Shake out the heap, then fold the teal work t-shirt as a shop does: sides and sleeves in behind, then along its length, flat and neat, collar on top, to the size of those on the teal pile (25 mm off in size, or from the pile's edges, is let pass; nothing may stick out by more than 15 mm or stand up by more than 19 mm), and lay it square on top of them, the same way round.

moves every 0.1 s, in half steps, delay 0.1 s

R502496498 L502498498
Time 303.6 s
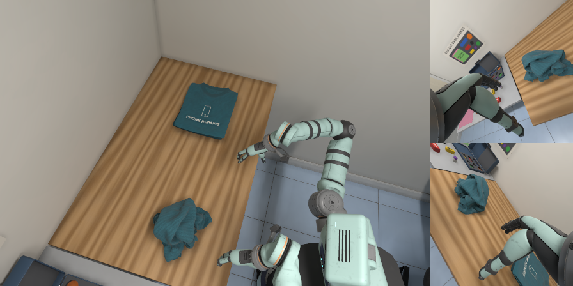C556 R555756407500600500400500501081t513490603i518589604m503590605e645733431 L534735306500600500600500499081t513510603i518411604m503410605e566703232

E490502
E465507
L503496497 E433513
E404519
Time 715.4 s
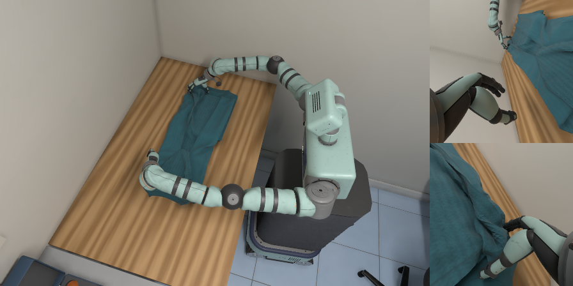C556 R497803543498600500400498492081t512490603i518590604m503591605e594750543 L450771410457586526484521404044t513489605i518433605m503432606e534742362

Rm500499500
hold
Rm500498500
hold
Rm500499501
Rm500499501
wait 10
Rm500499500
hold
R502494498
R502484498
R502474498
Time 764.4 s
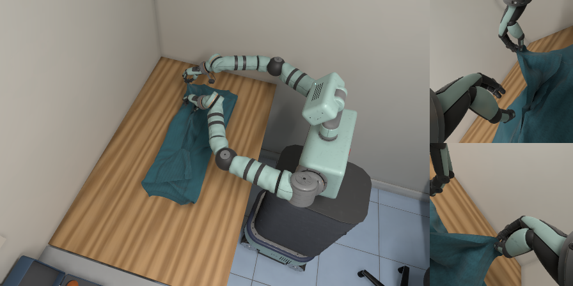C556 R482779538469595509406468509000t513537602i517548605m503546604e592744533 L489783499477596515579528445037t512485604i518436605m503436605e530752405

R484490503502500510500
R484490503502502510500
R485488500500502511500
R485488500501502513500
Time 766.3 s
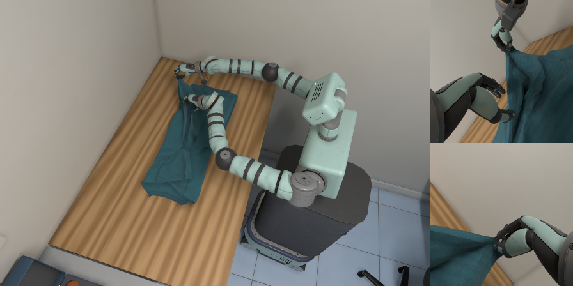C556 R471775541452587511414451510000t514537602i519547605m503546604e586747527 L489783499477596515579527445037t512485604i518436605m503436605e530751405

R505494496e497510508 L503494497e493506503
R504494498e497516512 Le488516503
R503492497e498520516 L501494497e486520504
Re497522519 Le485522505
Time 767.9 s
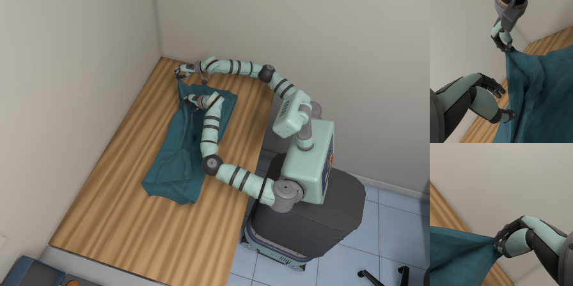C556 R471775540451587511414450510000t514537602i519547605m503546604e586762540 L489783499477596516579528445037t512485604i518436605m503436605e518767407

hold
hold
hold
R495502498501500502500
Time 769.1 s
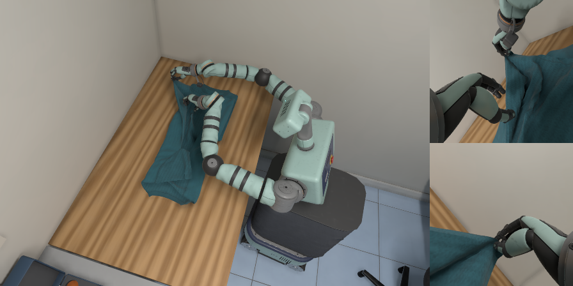C556 R465779541447584512417446511000t514537602i519547605m503546604e581765536 L489783499477596515579528445037t512485604i518436605m503436605e518767407

R486506497502502504500
R486508497501502506500
R486508497
R486506497502500504500
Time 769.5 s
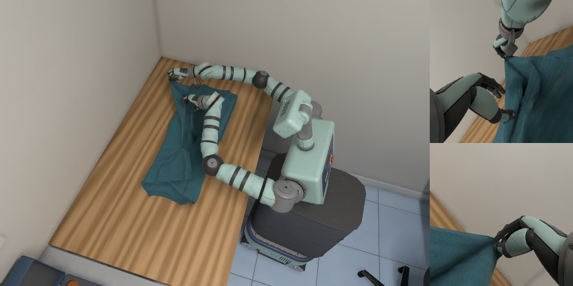C556 R460782541444582513419443512000t514537602i519547605m503546604e577768532 L489783499477596515579528445037t512485604i518436605m503436605e518767407

R488504497502500504500
R495502498
hold
R505498496
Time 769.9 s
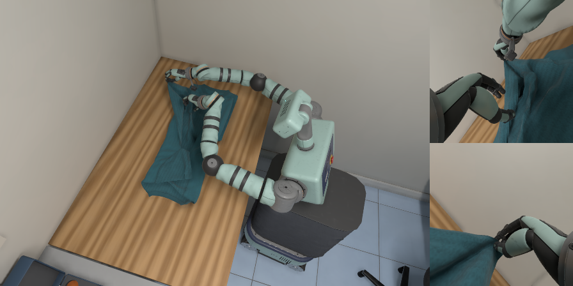C556 R457783542443581514420442512000t514537602i519547605m503546604e575768530 L489783499477596515579528445037t512485604i518436605m503436605e518767407

hold
hold
hold
L515500509498500496500t501499500i500501500
L527504521495498493500t500498500i500502500m500502500
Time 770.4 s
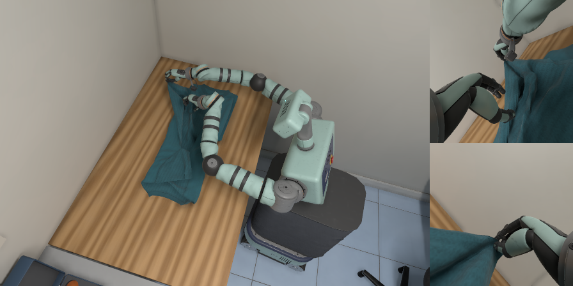C556 R457783542443581514420441512000t514537602i519547605m503546604e575768530 L490783500478596515579526445037t512485604i518436605m503436605e519767408

L531504526495498493500t501495500i500503500
L531506526495500493500t500498500i500502500m500502500
L530506524497500493500t500496500i500503500
L527504521497500493500t501490498i500507499m500504499
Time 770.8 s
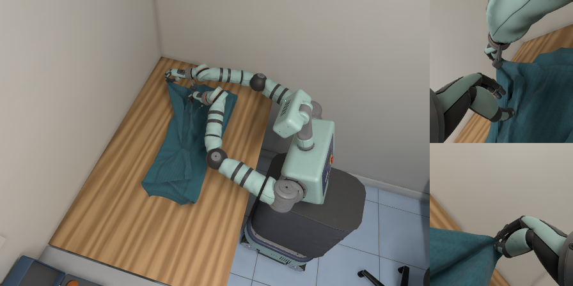C556 R458783542443581514420441512000t514537602i519547605m503546604e575768530 L497785506484598511581520445031t513482604i517439605m503438605e523766415

L517500510498500494500t500501500i501500500m500501500
L507498501i500498500
R504496494 L501496497500500500500t499505501
hold
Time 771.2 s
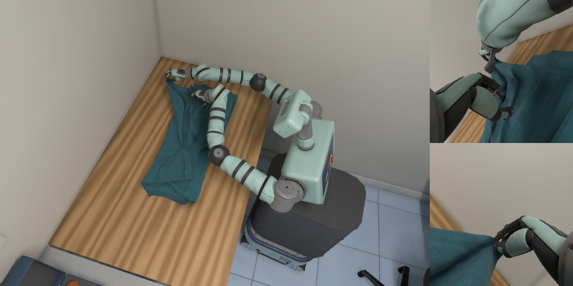C556 R458783542443581514420441512000t514537602i519547605m503546604e575768530 L499786508486599510582517445030t513482604i518440605m503440605e525766418

L502496490500502500500
L499494457500510500500
L493490423500516500500
L489488404499518498500
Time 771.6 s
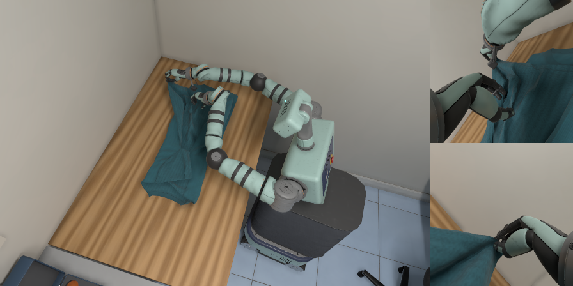C556 R458783542443581514420441512000t514537602i519547605m503546604e575768530 L498785500486598511578517439030t513482604i518439605m503439605e519768409

L489488404498520496500m500499500
L490488406497520497500
L490488406497520499500
L492488405497520499500
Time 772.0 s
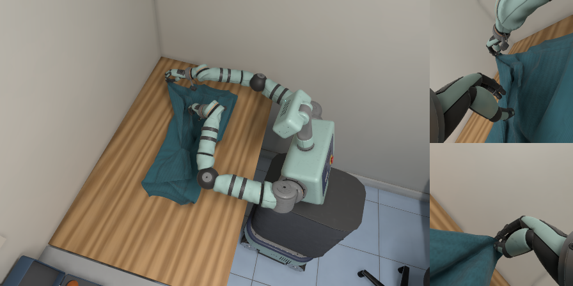C556 R458783542443581514420441512000t514537602i519547605m503546604e575768530 L496783479489599512568516428031t513482604i518439605m503439605e512771388

L492488405497520497500
L490488406498520496500
L488490407499520498500
L488504412497522499500
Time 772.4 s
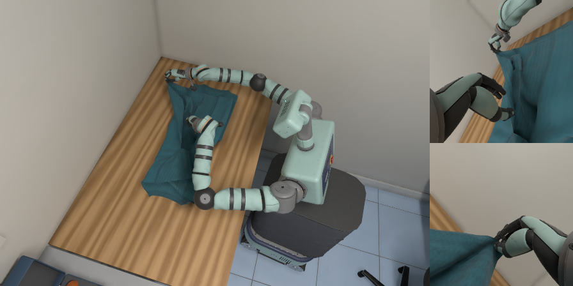C556 R458783542443581514420441512000t514537602i519547605m503546604e575768530 L493781459492599512556515419031t513482604i518439605m503438605e511773367

L486520417497524499500
L484528418499526498500
L482528418499526498500
L482528418498524501500
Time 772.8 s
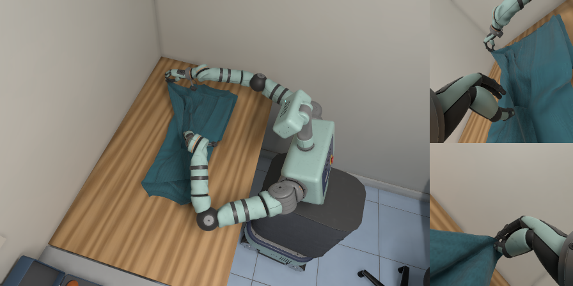C556 R457783541443581514420441512000t514537602i519547605m503546604e575768530 L490787441495599513539514409031t513482604i518439605m503438605e516779349

L485528419498524501500
L485528419499524498500
L485526426499522498500
L492514456500514500500
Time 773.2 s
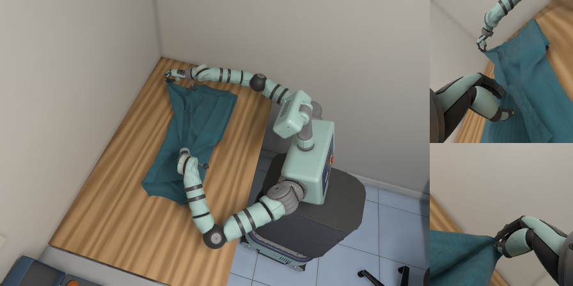C556 R457783541443581514420441512000t514537602i519547605m503546604e575768530 L486794423497599514523514404031t513482604i518439605m503438605e522783336

L498502486498506501500
hold
hold
hold
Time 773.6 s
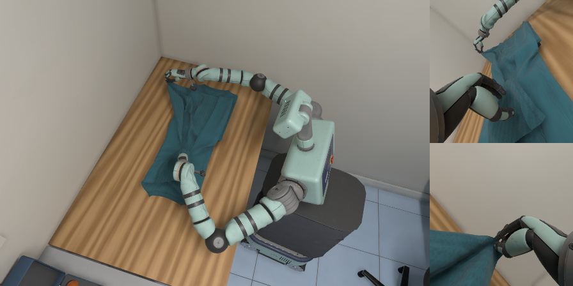C556 R457783541443581514420442512000t514537602i519547605m503546604e575768530 L485794421497599513520514403031t513482604i518439605m503438605e523783335

hold
L503498501
L503498503
hold
hold
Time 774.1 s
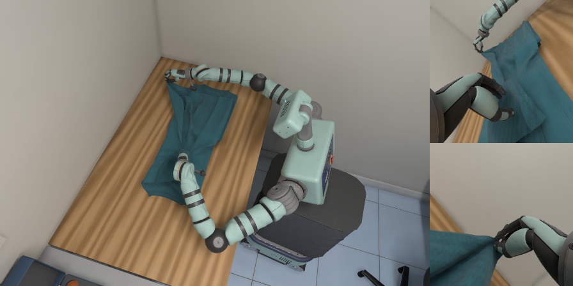C556 R457783541443581514420442512000t514537602i519547605m503546604e575768530 L485795422497599513520514403031t513482604i518439605m503438605e523783335

hold
L509506481e509514490
L516516462
L517520453
L516516456
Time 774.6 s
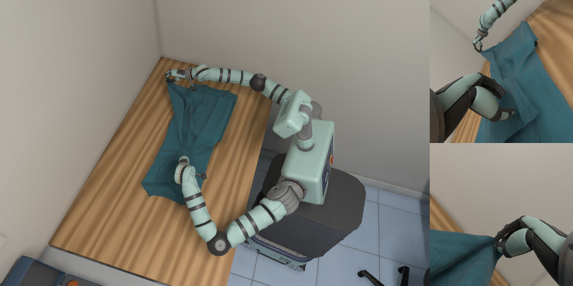C556 R457783541443581514420442512000t514537602i519547605m503546604e575768530 L487797416497599513520514403031t513482604i518439605m503438605e527785329

L513508475
L506502493
hold
hold
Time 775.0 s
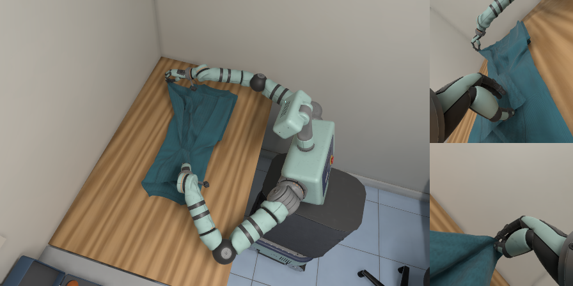C556 R458783541443581514420442512000t514537602i519547605m503546604e575768530 L489800412497599513520514403031t513482604i518439605m503438605e530785326

hold
Le497490499
Le499464492
Le502448488
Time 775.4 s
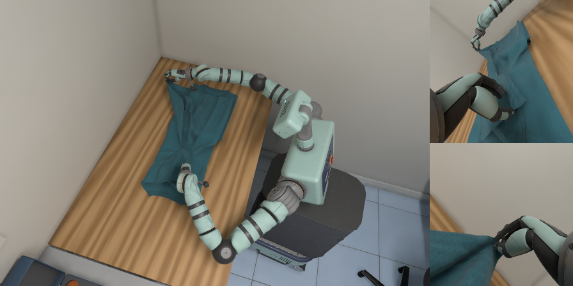C556 R457783541443581514420442512000t514537602i519547605m503546604e575769530 L489800412497599513520514403031t513482604i518439605m503438605e530781324

Le504446489
Le502450495
hold
Le498492501
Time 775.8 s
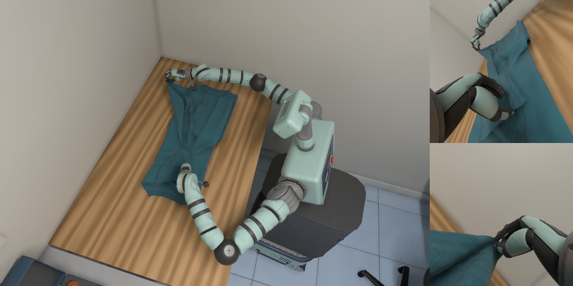C556 R458783541443581514420442512000t514537602i519547605m503546604e575769530 L489800412497599513520513403031t513482604i518439605m503438605e531770322

L502496499
hold
hold
L507512506504492500500t500498500i500501500m500501500
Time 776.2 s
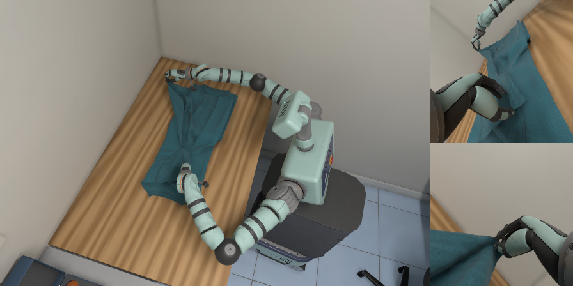C556 R457783541443581514420442512000t514537602i519547605m503546604e575769531 L489800412497599513520514403031t513482604i518439605m503438605e531769321

L511526510507484501500t501493499i500503500m500502500
L512530512508482503500t500498500i500501500m500501500
L511528510508484503500t501492498i500505499m500503499
L508520508505490502500t500502500i501500500m500501500
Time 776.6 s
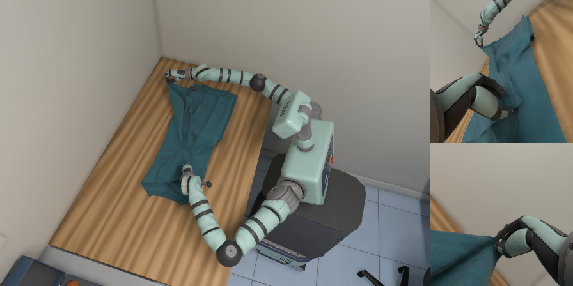C556 R457783541443581514420442512000t514537602i519547605m503546604e575769531 L490806414494598518530519407025t513478604i517441605m503440605e534771319

L504512505503496501500i500499500
L503510503t499504501i500498501
L501508502
L501506502
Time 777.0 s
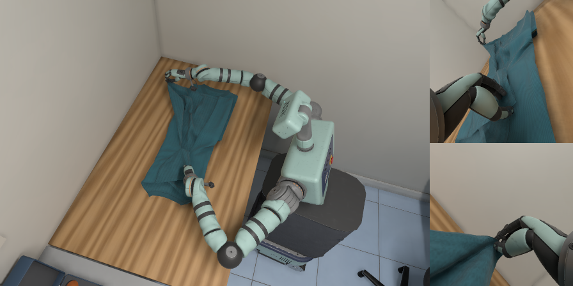C556 R457783541443581514420442512000t514537602i519547605m503546604e575769531 L491809415493598519533521408026t513480604i518441605m503441605e533772319

L503506503
L503504501
hold
hold
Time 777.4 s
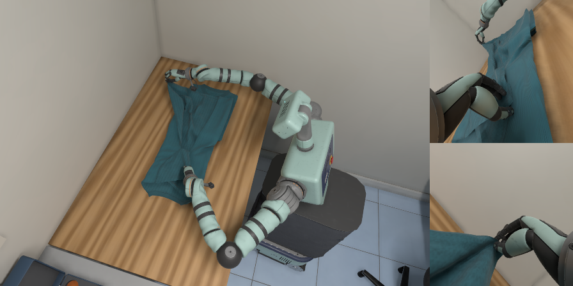C556 R457783541443581514420442512000t514537602i519547605m503546604e575769531 L491811415493598519533521408027t512480604i518441606m503441605e533773320

L501496502i500501500
L502496504t500498500i500503500m500503500
L502498504t501493499i500506499m500502500
L502498504t501485496i500510497m500505498
Lt502479494i499513496m500507498
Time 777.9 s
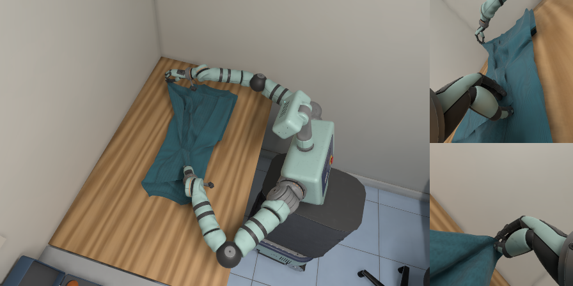C556 R457783541443581514420442512000t514537602i519547605m503546604e575769531 L490811416493598519533521408020t513477604i518445605m503443605e533774320

L502498504
Li500506498
L501496502t501492497i500507498m500503499
hold
